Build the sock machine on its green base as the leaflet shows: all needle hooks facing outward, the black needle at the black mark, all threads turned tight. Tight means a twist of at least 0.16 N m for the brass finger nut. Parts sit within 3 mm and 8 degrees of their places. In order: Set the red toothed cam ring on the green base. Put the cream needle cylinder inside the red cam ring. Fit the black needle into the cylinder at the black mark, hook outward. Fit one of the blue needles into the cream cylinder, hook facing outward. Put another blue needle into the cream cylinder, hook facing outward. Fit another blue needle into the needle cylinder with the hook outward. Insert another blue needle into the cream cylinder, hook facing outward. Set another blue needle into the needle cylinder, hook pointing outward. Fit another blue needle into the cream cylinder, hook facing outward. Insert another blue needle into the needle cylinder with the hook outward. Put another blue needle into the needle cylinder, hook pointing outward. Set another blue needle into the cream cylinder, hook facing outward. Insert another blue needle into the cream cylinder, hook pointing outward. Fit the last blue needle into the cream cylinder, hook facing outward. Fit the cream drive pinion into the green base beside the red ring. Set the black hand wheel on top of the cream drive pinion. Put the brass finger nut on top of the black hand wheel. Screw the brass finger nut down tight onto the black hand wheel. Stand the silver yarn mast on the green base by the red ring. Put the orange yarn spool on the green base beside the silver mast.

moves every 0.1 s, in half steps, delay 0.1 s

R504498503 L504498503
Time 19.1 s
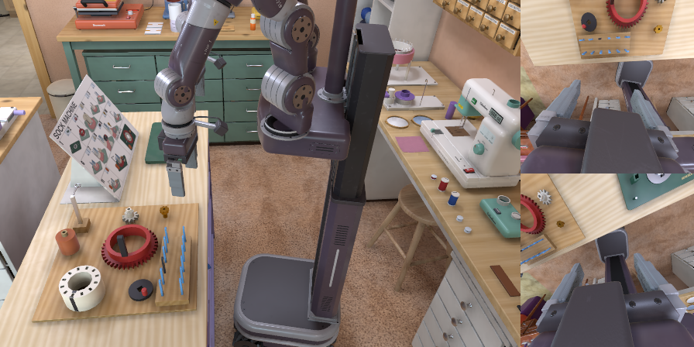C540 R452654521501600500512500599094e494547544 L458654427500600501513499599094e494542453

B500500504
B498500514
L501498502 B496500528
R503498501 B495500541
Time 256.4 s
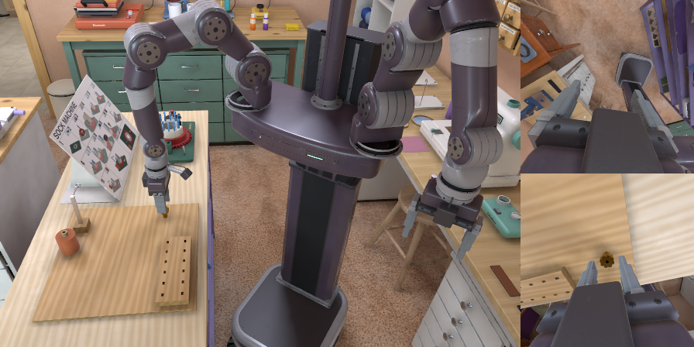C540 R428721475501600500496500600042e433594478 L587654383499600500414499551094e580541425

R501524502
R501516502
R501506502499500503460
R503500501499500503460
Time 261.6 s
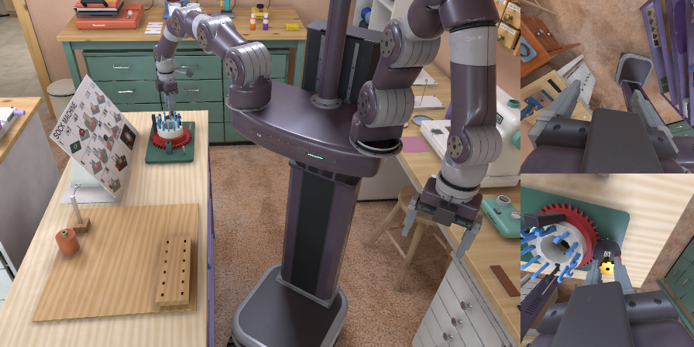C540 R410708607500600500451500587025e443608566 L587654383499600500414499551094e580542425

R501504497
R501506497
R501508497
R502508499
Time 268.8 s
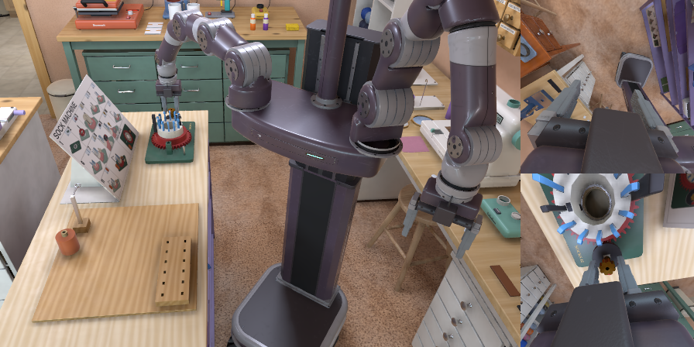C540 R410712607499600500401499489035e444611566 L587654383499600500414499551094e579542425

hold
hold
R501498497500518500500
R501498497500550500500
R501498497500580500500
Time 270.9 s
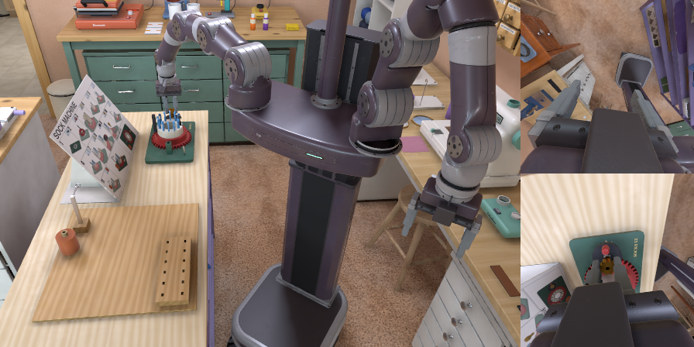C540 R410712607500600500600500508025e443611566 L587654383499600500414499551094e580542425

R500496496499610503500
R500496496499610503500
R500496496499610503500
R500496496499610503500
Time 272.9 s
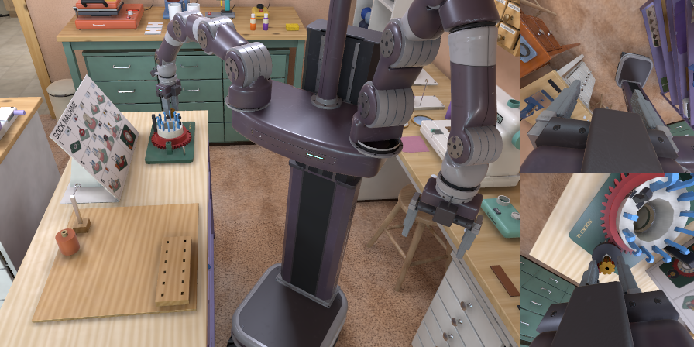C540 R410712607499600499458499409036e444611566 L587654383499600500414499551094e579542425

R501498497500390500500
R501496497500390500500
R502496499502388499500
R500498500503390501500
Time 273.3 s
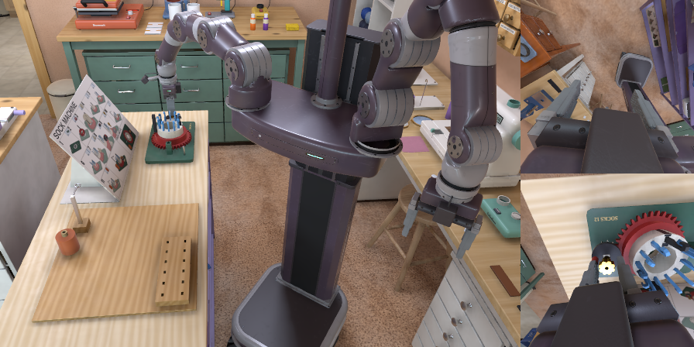C540 R410712607499600499534500406036e444611566 L587654383499600500414499551094e579542425

R501498497500390500500
R501498497500388500500
R502498499500390500500
R502498499502390499500
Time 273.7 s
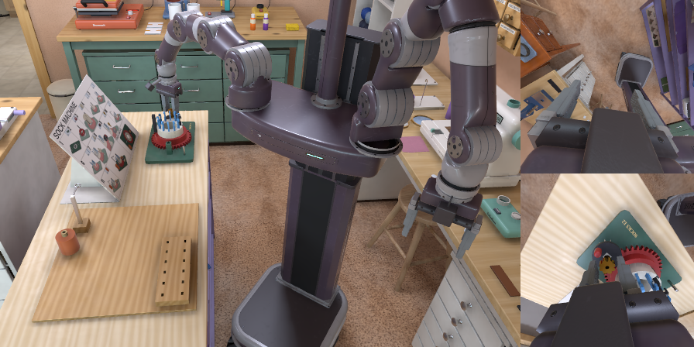C540 R410712607499600499592501461036e444611566 L587654383499600500414499551094e579542425

R501498497503390501500
R501498497501390502500
R501498497500390500500
R502498499502390499500
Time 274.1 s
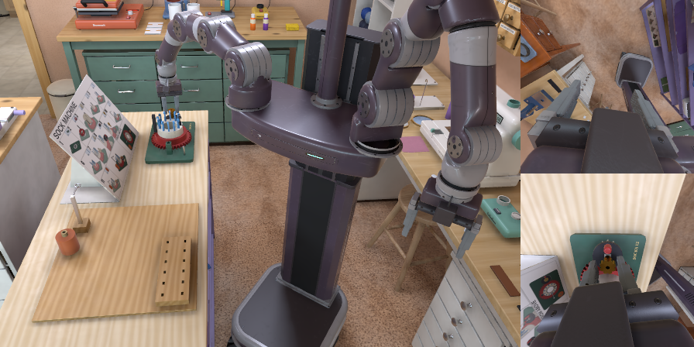C540 R410712607498600500592502540036e444611566 L587654383499600500414499551094e579542425

R502498499502388499500e496494502 Le500502500
R501496497502390499500
R501498497502390499500
R501498497503388501500
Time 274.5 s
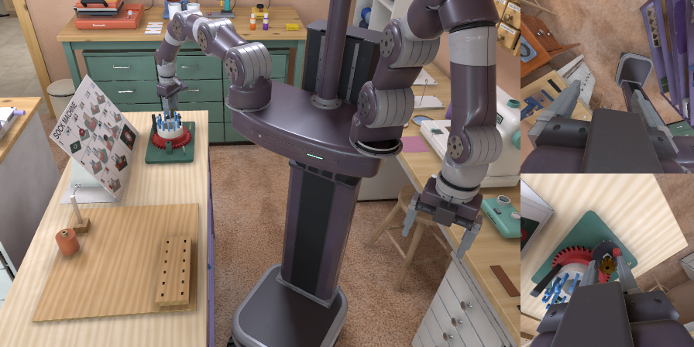C540 R410712607499600499534501594036e443611566 L587654383499600500414499551094e579542425

R502498499503390501500
R502496499502390499500
R502496499502390499500
R501498497500390500500
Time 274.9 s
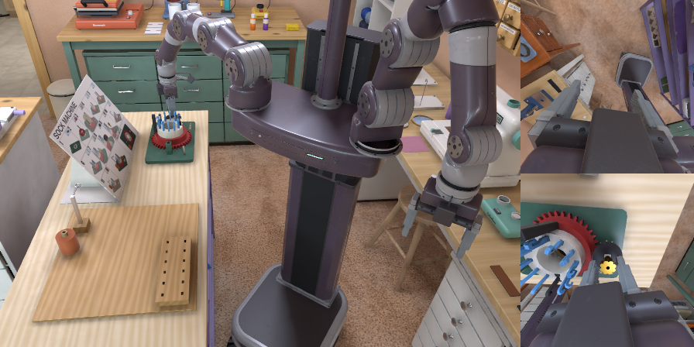C540 R410712607499600500455500589036e444610566 L587654383499600500414499551094e579542425

R501498497500388500500
R501498497503392501500
R502498499503400501500
R502498499502416499500
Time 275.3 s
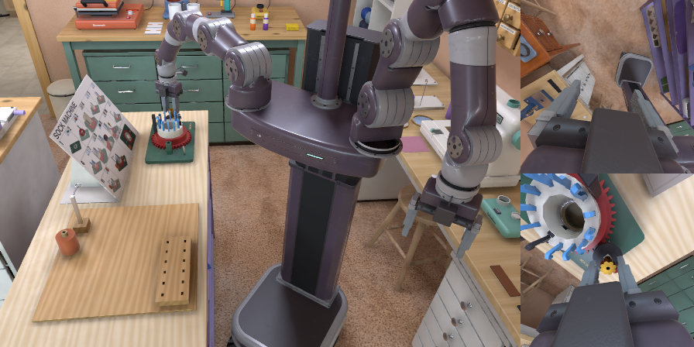C540 R410712607499600500404499529036e444610566 L587654383499600500414499551094e579542425

R501498497500450500500
hold
hold
R502498499
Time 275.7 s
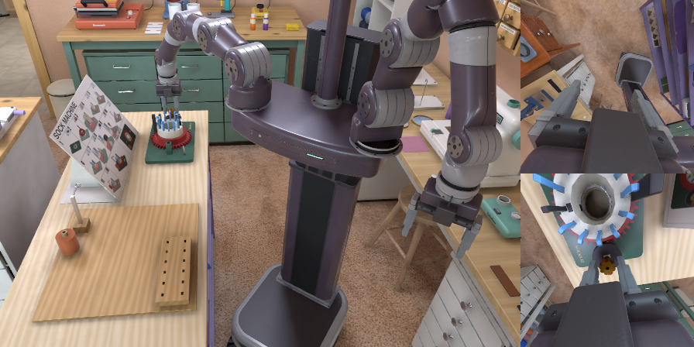C540 R410712607499600499401499489036e444611566 L587654383499600500414499551094e579542425

R502498499500500500464
hold
hold
hold
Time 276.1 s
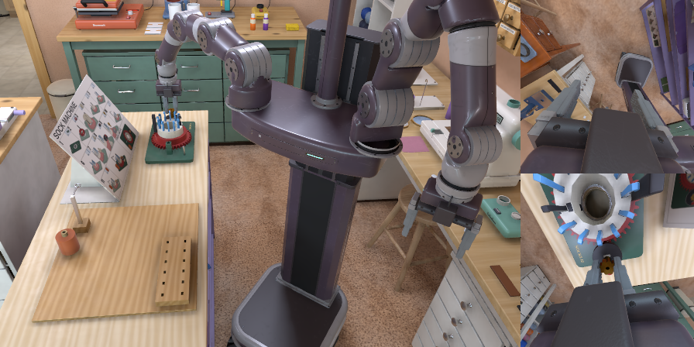C540 R410712607499600499401499489025e444611566 L587654383499600500414499551094e579542425

R501498497500518500500
R501498497500550500500
R501498497500580500500
R501498497500600500500
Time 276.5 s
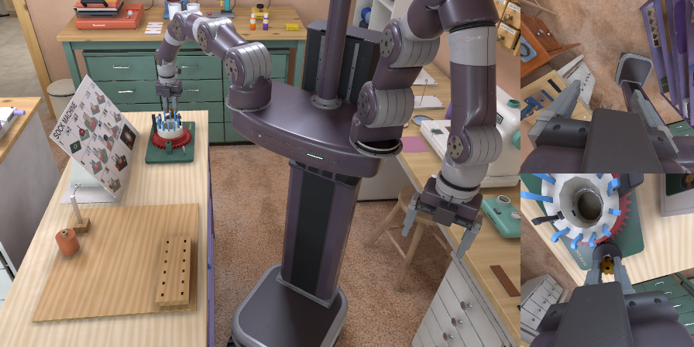C540 R410712607499600500401499513025e444611566 L587654383499600500414499551094e579542425

R502498499498608501500
R502498499498610501500
R501498497498610501500
R503498496498610501500
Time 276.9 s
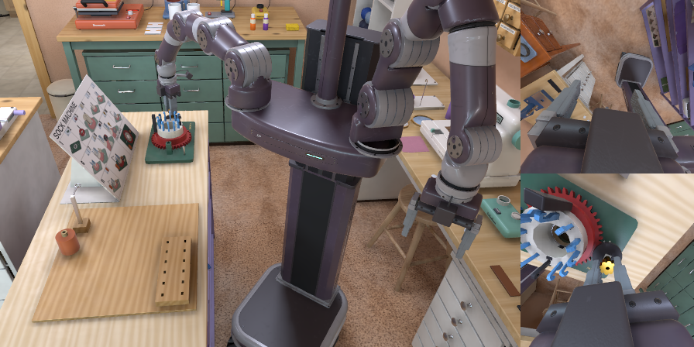C540 R410712607499600500440499580025e444611566 L587654383499600500414499551094e579542425

R503498496498610501500
R503498496496612502500
R503498496496612502500
R503498496496610502500
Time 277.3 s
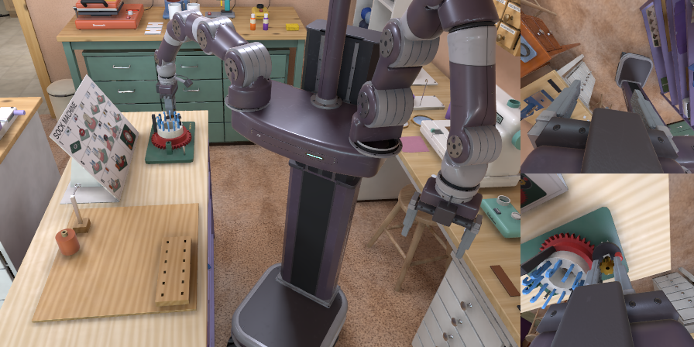C540 R410712607499600500517500599025e443610566 L587654383499600500414499551094e579542425

R503498496496610502500
R503498496496612502500
R503496496496612502500
R502496495496610502500
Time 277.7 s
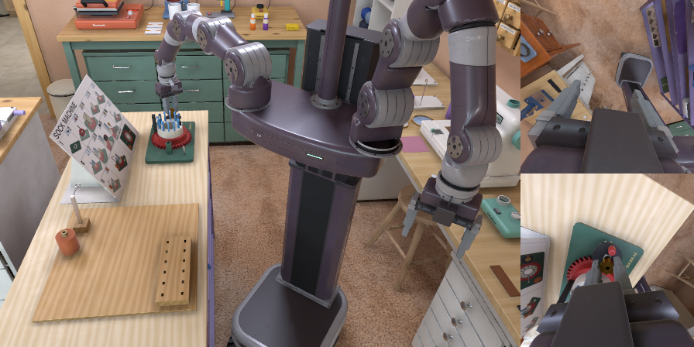C540 R410712607499600501583500556025e443611566 L587654383499600500414499551094e579542425

R502496495496610502500
R502496495496612502500
R502496495497612504500
R502496495499610503500
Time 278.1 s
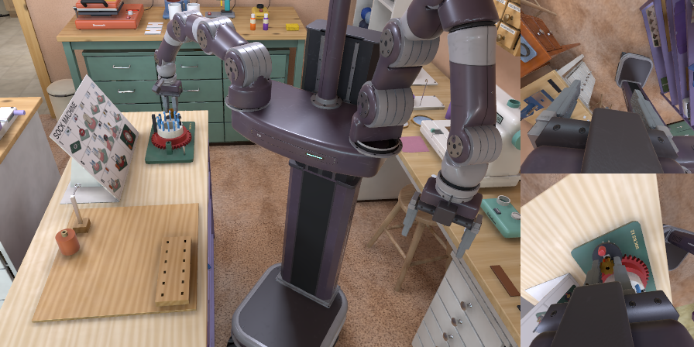C540 R410712607500600500598500478025e444611566 L587654383499600500414499551094e580542425

R500496496499612503500
R500496496499612503500
R500496496499612503500
R500496496499610503500
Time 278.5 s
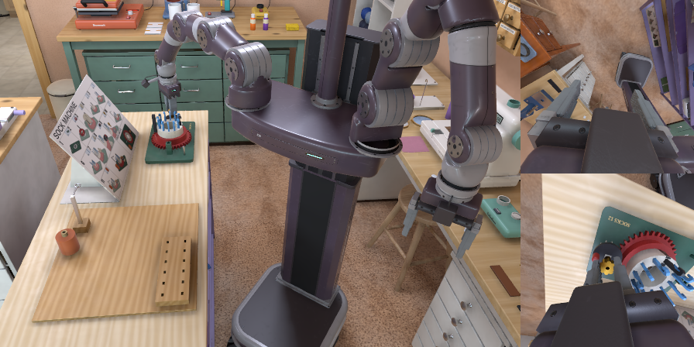C540 R410712607500600500551500414025e444611566 L587654383499600500414499551094e580542425

R500496496499610503500
R500496496499610503500
R500496496499606503500
R501496497499596503500
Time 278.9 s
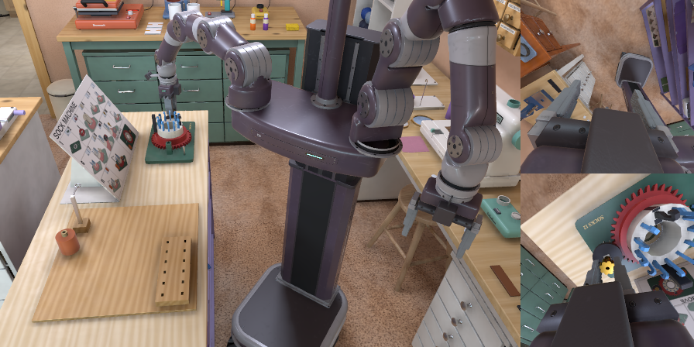C540 R410712607500600500473500404025e444611565 L587654383499600500414499551094e580542425

R501496497499568503500
R501496497499532503500
hold
hold
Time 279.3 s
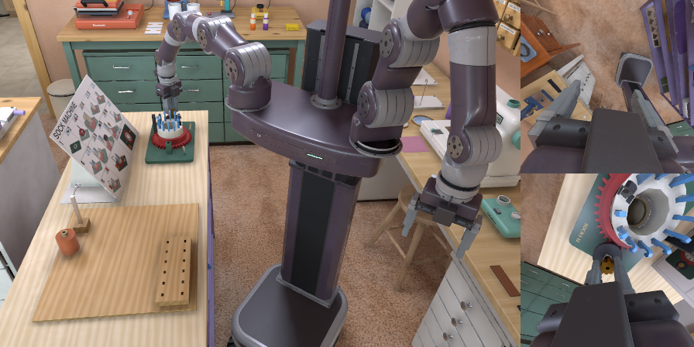C540 R410712607499600500437500422025e444611565 L587654383499600500414499551094e580542425

R501496497498500501511
hold
R499496498
hold
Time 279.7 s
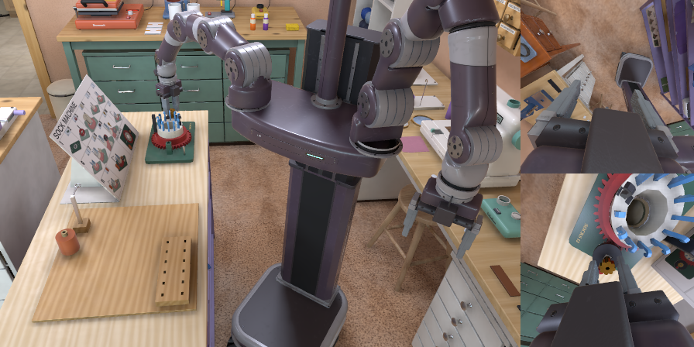C540 R410712607499600499437499422036e444611566 L587654383499600500414499551094e579542425

R499498498501494502500
R502498499501466502500
R502498499502434499500
R501498497502408499500
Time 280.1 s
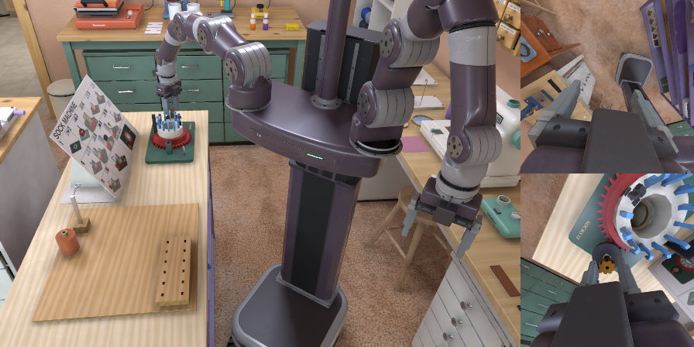C540 R410712607499600499451499413036e444611566 L587654383499600500414499551094e579542425

R501498497500396500500
R502498499500390500500
R502498499503390501500
R501498497503388501500
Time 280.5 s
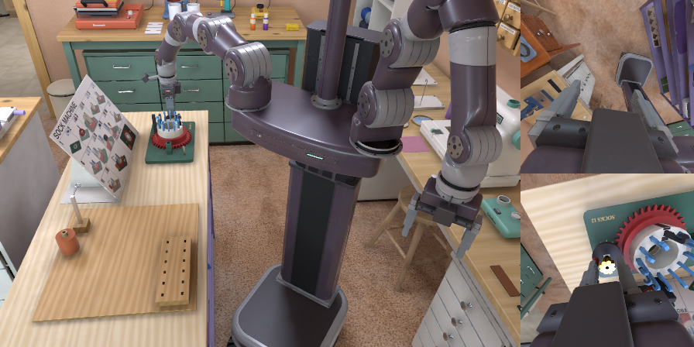C540 R410712607499600499524500403036e444611566 L587654383499600500414499551094e579542425

R501496497500388500500
R501496497500388500500
R502498499502390499500
R502498499502388499500e497494504 Le500502500
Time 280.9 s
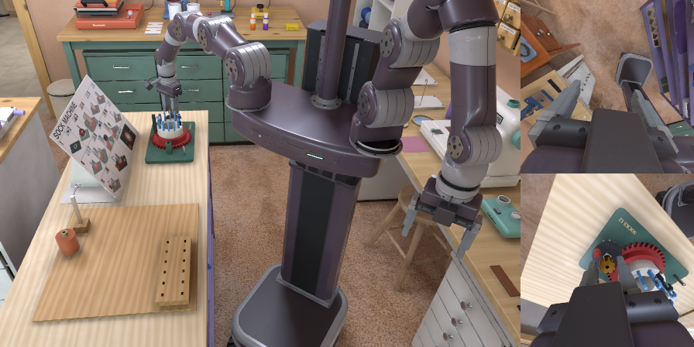C540 R410712607499600500587501452036e444611566 L587654383499600500414499551094e579542425

R501498497500390500500
R501498497500390500500
R502498499503388501500
R502498499503388501500
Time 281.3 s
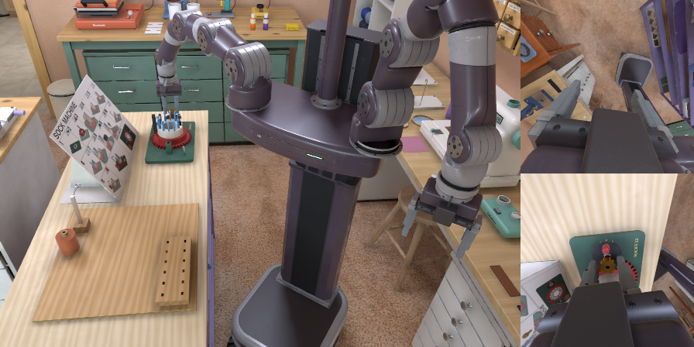C540 R410712607499600499595501531036e443610566 L587654383499600500414499551094e579542425

R501498497502390499500
R501496497502390499500
R501496497502390499500
R502498499502390499500
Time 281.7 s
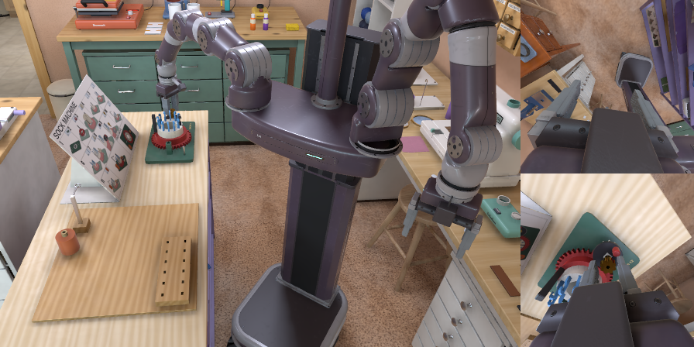C540 R410712607499600500543501590036e443610566 L587654383499600500414499551094e579542425

R502498499502388499500
R502498499500390500500
R499498498500390500500
R501498497502390499500
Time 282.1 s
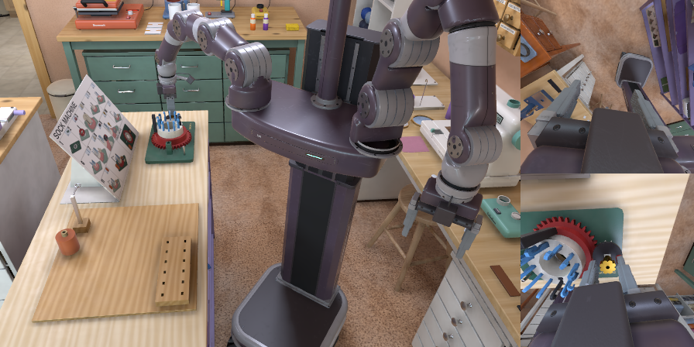C540 R410712607499600499464500593036e444611566 L587654383499600500414499551094e579542425

R501498497503390501500
R501498497501388502500
R502498499500390500500
R502498499502400499500
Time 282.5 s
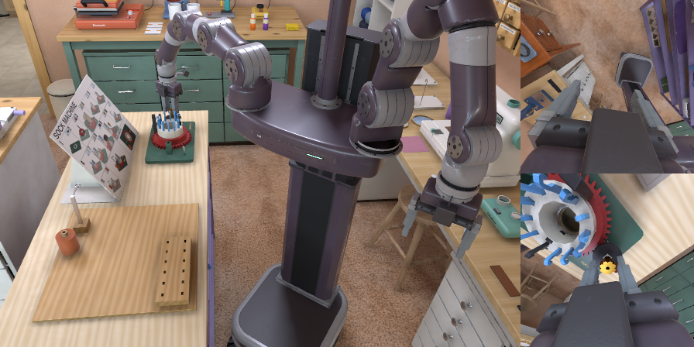C540 R410712607499600499407499538036e444611566 L587654383499600500414499551094e579542425

R502498499503418501500
R501498497501450502500
hold
hold
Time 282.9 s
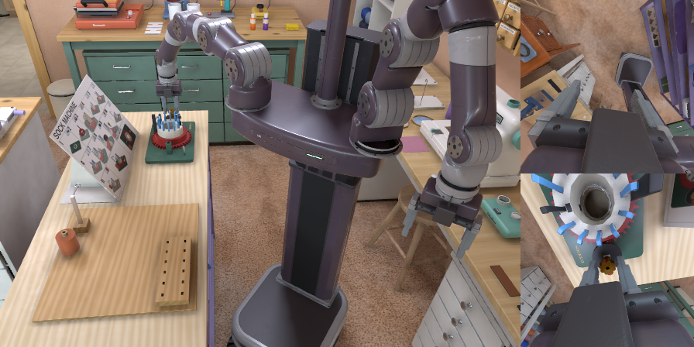C540 R410712607499600499401499489036e444611566 L587654383499600500414499551094e579542425

hold
R502496499500500500464
hold
hold
hold
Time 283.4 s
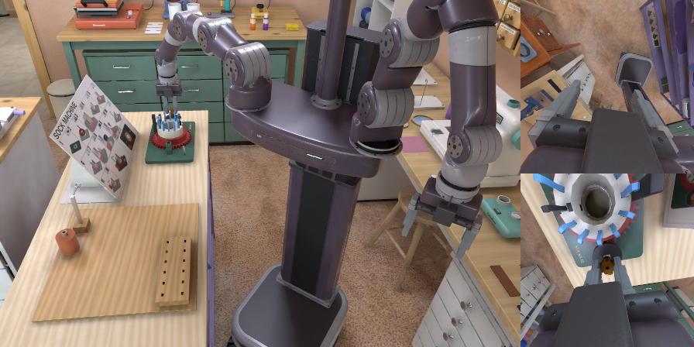C540 R410712607499600499401499489025e444611566 L587654383499600500414499551094e579542425

R501498497500518500500
R501498497500552500500
R501498497500582500500
R501498497500598500500
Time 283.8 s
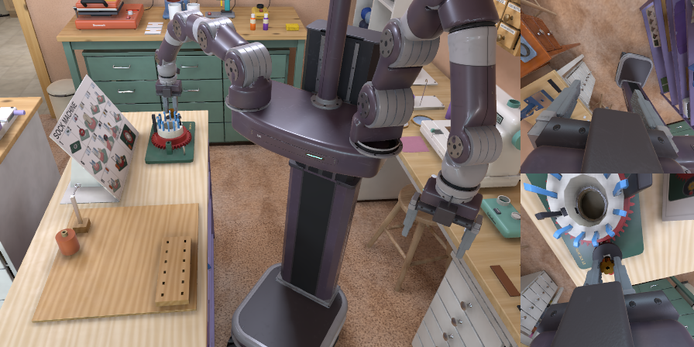C540 R410712607499600499400499506025e444611566 L587654383499600500414499551094e579542425

R501498497498606501500
R501498497498610501500
R501498497498610501500
R501498497498612501500
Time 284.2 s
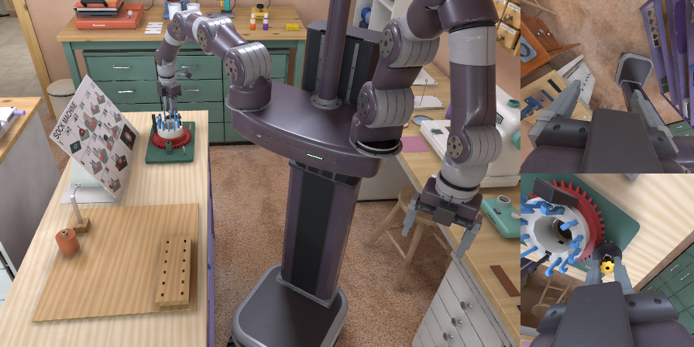C540 R410712607499600500432499573025e444610566 L587654383499600500414499551094e579542425

R503498496498612501500
R503498496496610502500
R503498496496610502500
R503498496496612502500
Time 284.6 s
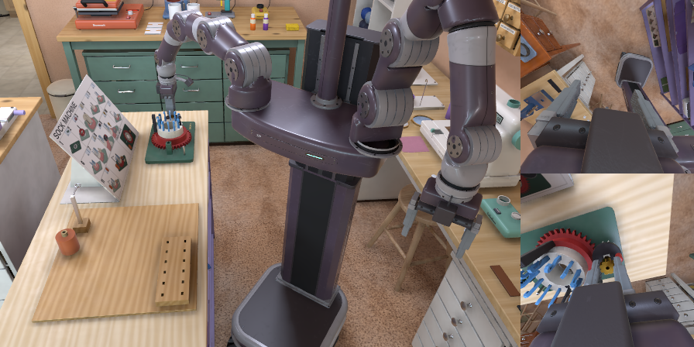C540 R410712607499600500506500600025e444611566 L587654383499600500414499552094e579542425

R503498496496610502500
R503498496496610502500
R502496495496612502500
R502496495496612502500
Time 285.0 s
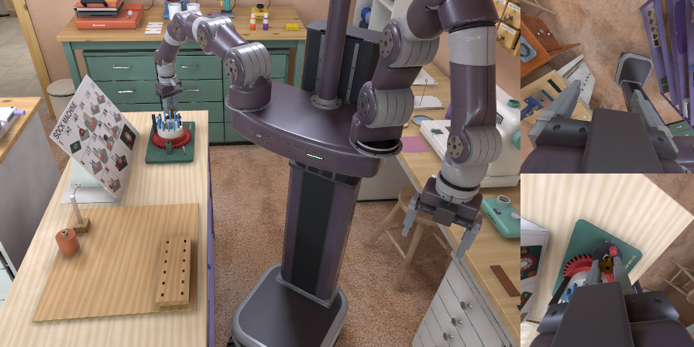C540 R410712607499600501577500564025e444611566 L587654383499600500414499551094e579542425

R502496495496610502500
R502496495496610502500
R502496495497612504500
R500496496499612503500
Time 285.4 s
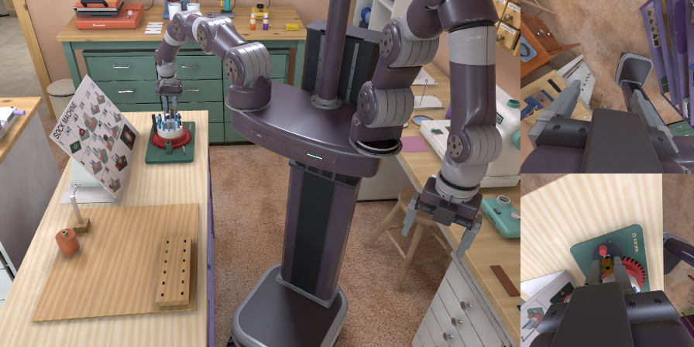C540 R410712607500600500599500488025e444611566 L587654383499600500414499551094e579542425

R500496496499610503500
R500496496499610503500
R500496496499610503500
R500496496499612503500
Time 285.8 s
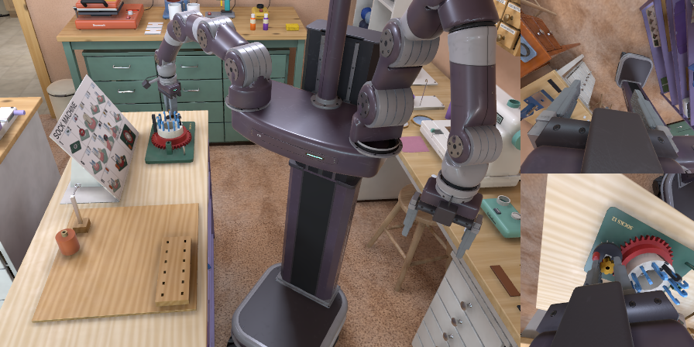C540 R410712607500600500559500420025e444611565 L587654383499600500414499551094e579542425

R500496496499610503500
R500496496499610503500
R498496496499604503500
R498496496499594503500
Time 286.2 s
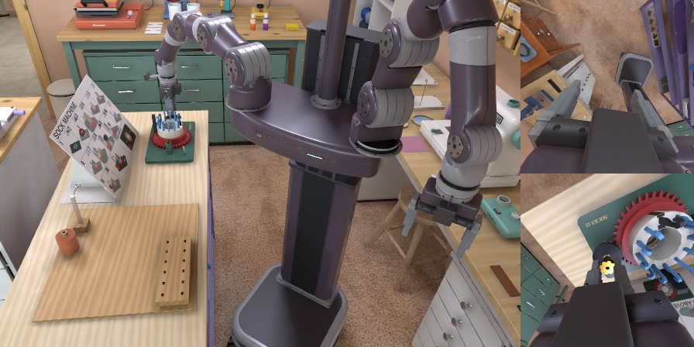C540 R410712607500600500482500402025e444611565 L587654383499600500414499551094e579542425

R498496496499568503500
R499496498499534503500
hold
hold
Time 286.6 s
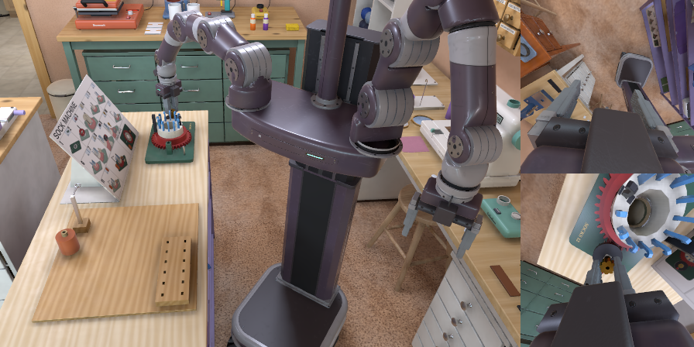C540 R410712607500600500438500422025e444611565 L587654383499600500414499551094e579542425

R499496498498500501511
hold
hold
hold
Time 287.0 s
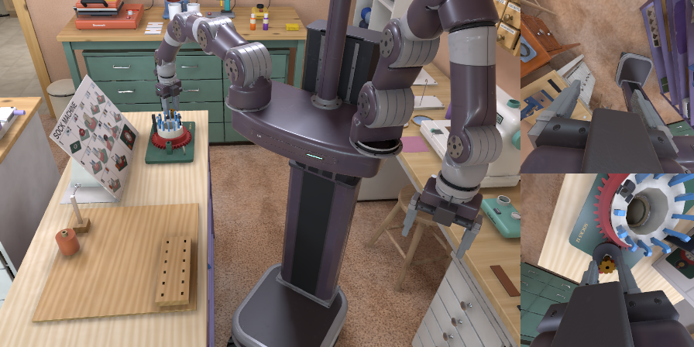C540 R410712607500600500437500422036e444611565 L587654383499600500414499551094e579542425

R501498497501494502500
R501498497501466502500
R501498497500434500500
R504498498502408499500
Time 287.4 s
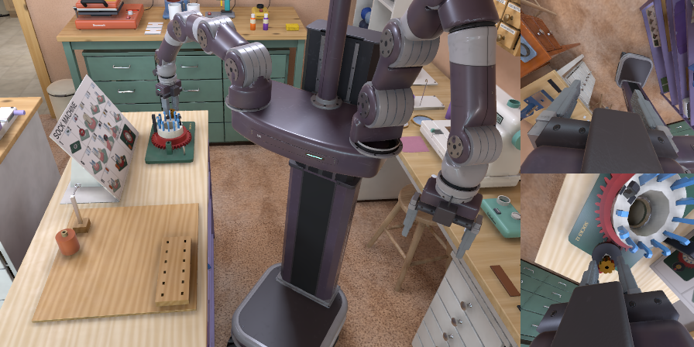C540 R410712607499600500445499416036e444611566 L587654383499600500414499551094e579542425

R502498499503396501500
R501496497500390500500
R501498497500390500500
R502498499502390499500e497494504 Le498500501
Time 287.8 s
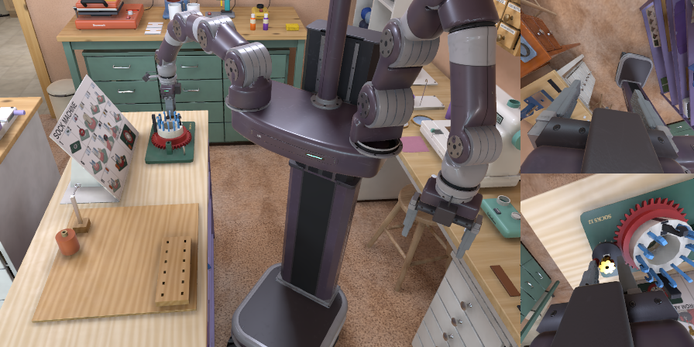C540 R410712607499600500515500401036e444611565 L587654383499600500414499551094e579542425

R502498499502388499500
R501498497500390500500
R501498497500390500500
R501498497501390502500
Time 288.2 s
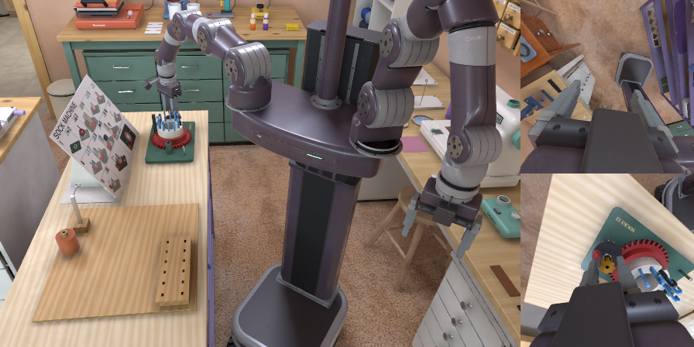C540 R410712607499600500582500443036e443610566 L587654383499600500414499551094e579542425

R501496497503390501500
R502496499502388499500
R502498499502390499500
R502498499500390500500
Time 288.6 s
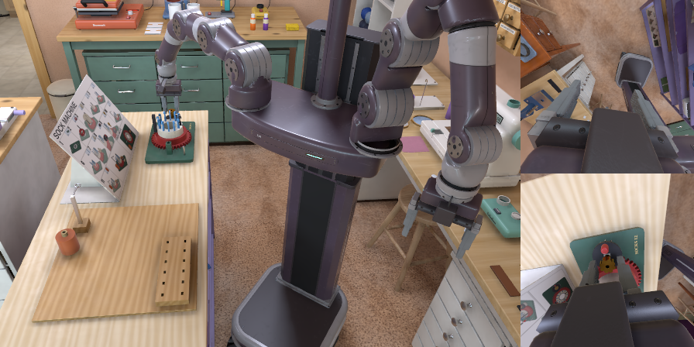C540 R410712607499600500598501521036e443610566 L587654383499600500414499551094e579542425

R502498499500388500500
R501498497502390499500
R501498497502390499500
R501496497503390501500
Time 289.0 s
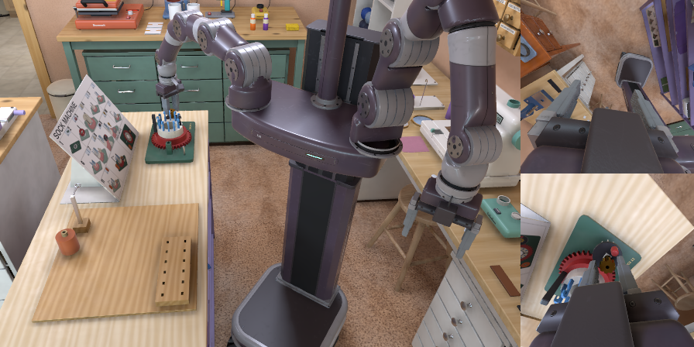C540 R410712607499600499552501585036e444611566 L587654383499600500414499551094e579542425

R501498497503390501500
R502498499502388499500
R502498499502388499500
R501498497500390500500
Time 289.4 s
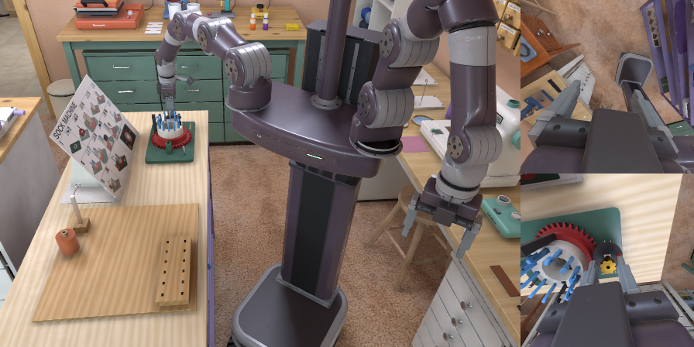C540 R410712607499600500473500596036e444611566 L587654383499600500414499551094e579542425

R501498497502390499500
R502498499503390501500
R502496499503392501500
R502496499500400500500
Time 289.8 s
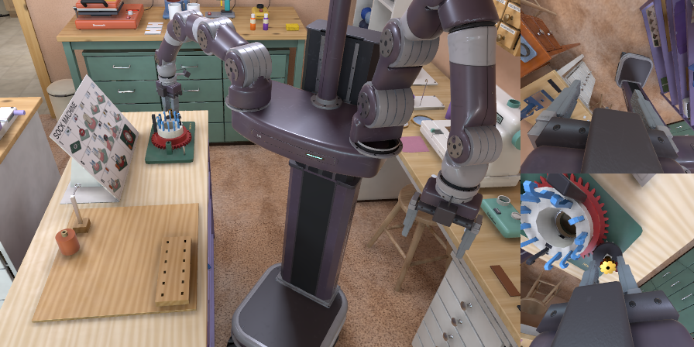C540 R410712607499600500412499547036e444611566 L587654383499600500414499551094e579542425

R499498498500416500500
R499498498500450500500
R501498497
hold
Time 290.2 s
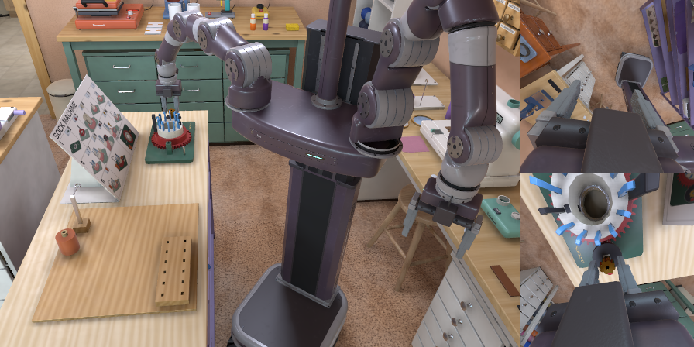C540 R410712607499600499400499491036e444611566 L587654383499600500414499551094e579542425

R502498499501500502500
hold
R501498497500500500464
R501498497
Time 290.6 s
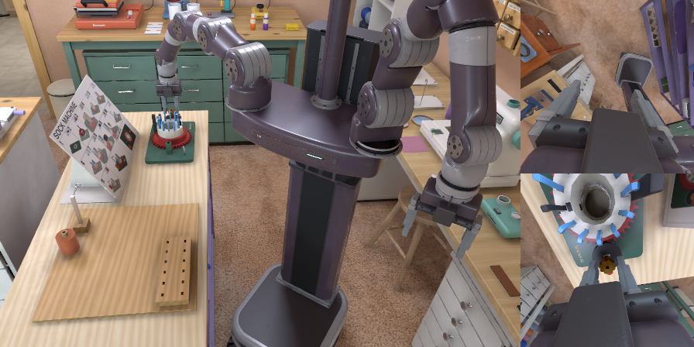C540 R410712607498600499401498489036e444611566 L587654383499600500414499551094e579542425

hold
hold
R501498497500518500500
R501498497500552500500
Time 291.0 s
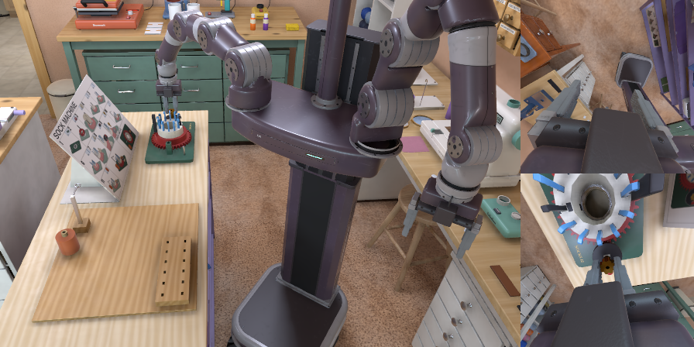C540 R410712607499600499400499491025e444611566 L587654383499600500414499551094e579542425

R501498497500582500500
R501498497500600500500
R501498497497608499500
R501498497497612499500
